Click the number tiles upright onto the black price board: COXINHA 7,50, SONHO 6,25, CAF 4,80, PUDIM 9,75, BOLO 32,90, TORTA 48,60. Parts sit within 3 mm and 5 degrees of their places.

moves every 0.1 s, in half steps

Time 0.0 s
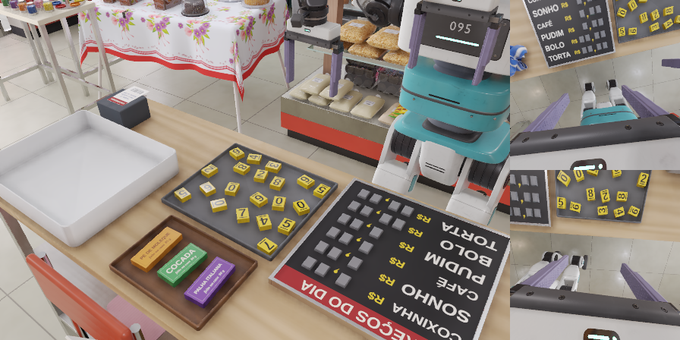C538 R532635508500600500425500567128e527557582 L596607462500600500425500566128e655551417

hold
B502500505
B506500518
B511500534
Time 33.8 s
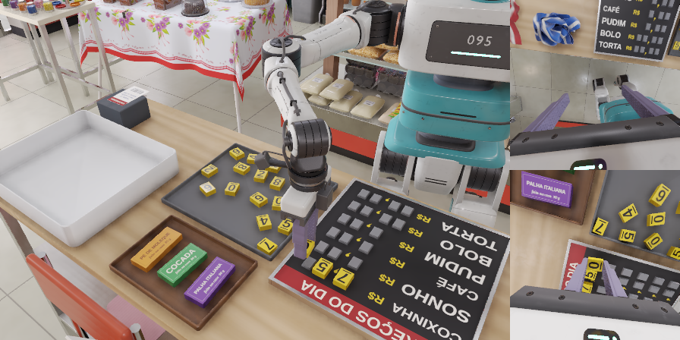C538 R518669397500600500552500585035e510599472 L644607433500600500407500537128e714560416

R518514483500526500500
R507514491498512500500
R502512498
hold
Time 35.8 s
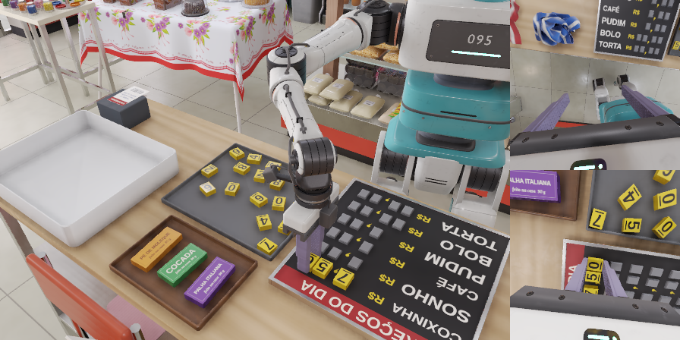C538 R519676395500600499560501580035e513604470 L644607434500600500407500537128e714560416

hold
R500540502
R500528502
R500514502
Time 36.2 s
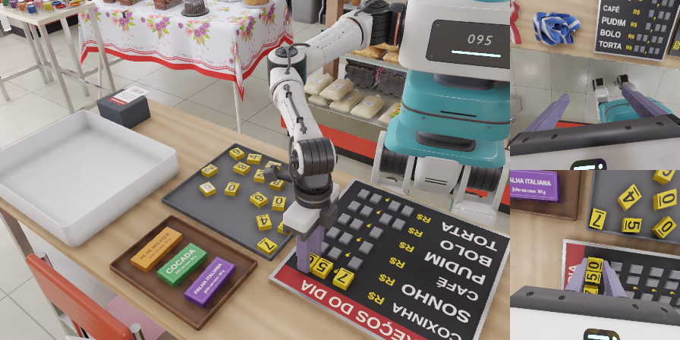C538 R519676395500600499560501580035e512604470 L644607434500600500407500537128e714560416

R500504500
R500496500
hold
hold
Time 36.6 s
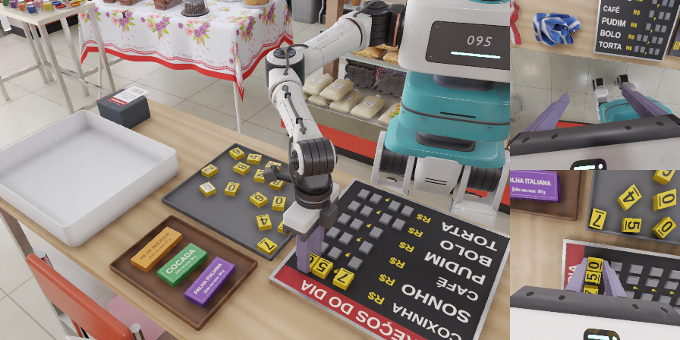C538 R519676395500600500560500580035e512604470 L644607433500600500407500537128e714560416

hold
R500498500500500500510
R500500500500500500506
hold
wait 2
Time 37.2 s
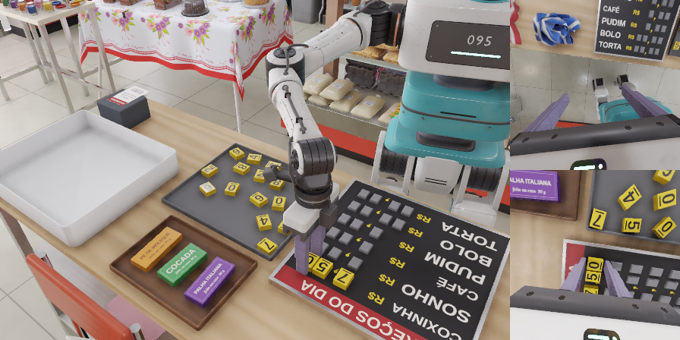C538 R519676395500600500560501580045e512604470 L644607433500600500407500537128e714560416

hold
hold
hold
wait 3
R500492500
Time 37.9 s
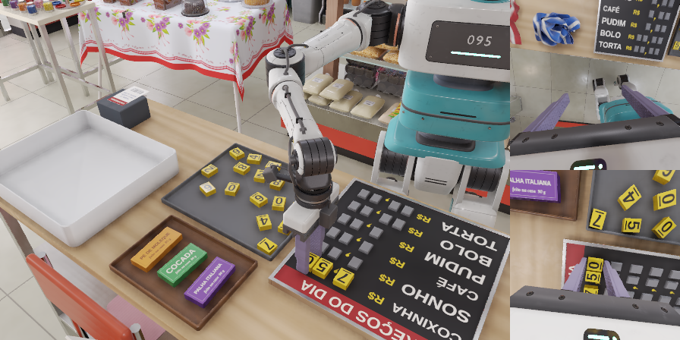C538 R519676395500600500560500580041e512604470 L644607433500600500407500537128e714560416

R500482500
R500474500e498480500
R498472502500500500503
R491478511502494500500
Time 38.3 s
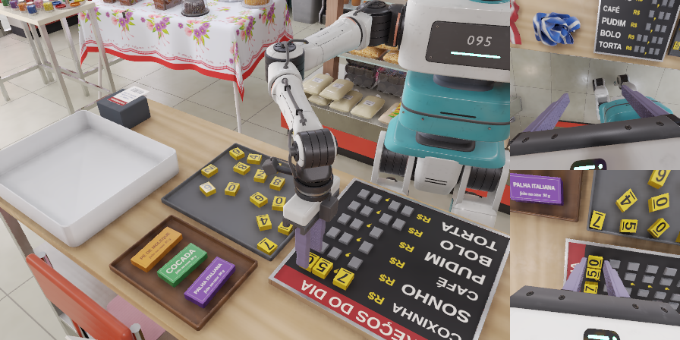C538 R519672395500600500560501580041e512600470 L644607433500600500407500537128e714560416

R481484523500486500500
R462488544500476500500
R440490565500464500500
R425494583500454500500
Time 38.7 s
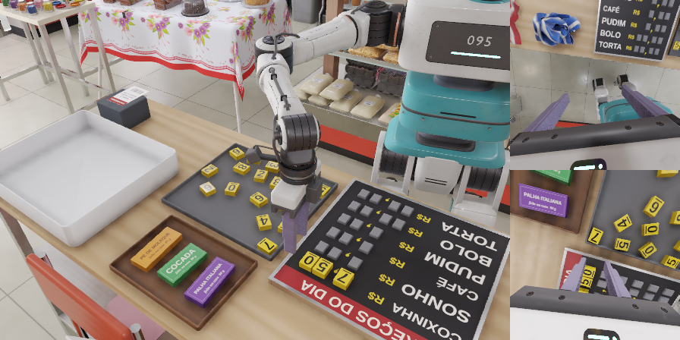C538 R513669402499600500548501588044e505599480 L644607433500600500407500537128e714560416

R418498594502450500500
R414498597502448500500e460492594
R414500597502446500500
R414500597502446500500
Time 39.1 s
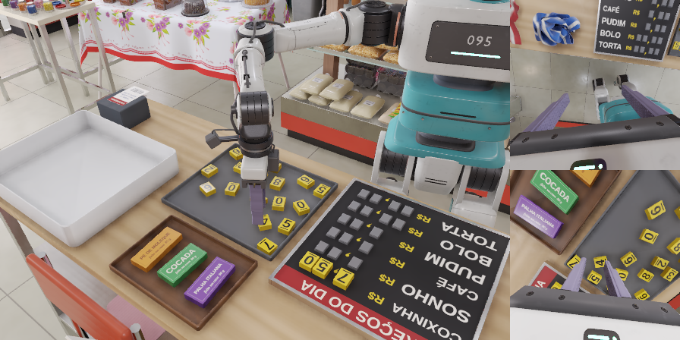C538 R492668426499600499506501600044e496599501 L644607433500600500407500537128e714560416

R414500597502446500500
R414502595500446500500
R416504594500448500500
R423508585502452500500
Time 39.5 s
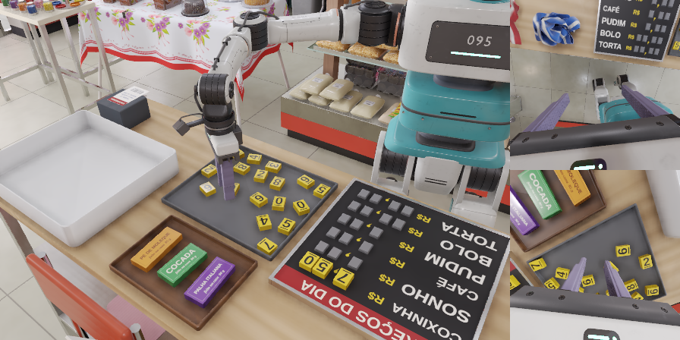C538 R475668444500600499470501595044e493599520 L644607433500600500407500537128e714560416

R433510572502458500500
R454512551500470502500
R474514532500482502500
R488514514
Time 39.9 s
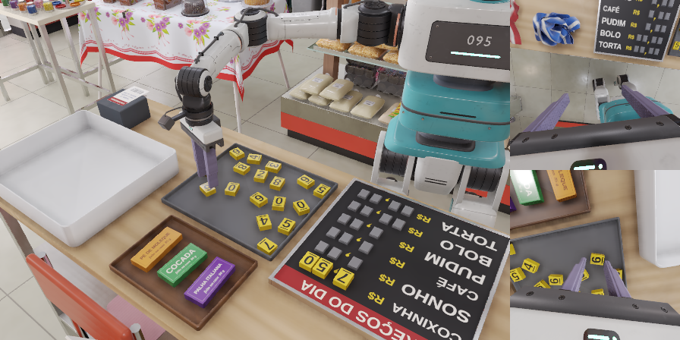C538 R463670459500600499445501584044e494600528 L644607433500600500407500537128e714560416

R496514503
hold
R500502500
hold
hold
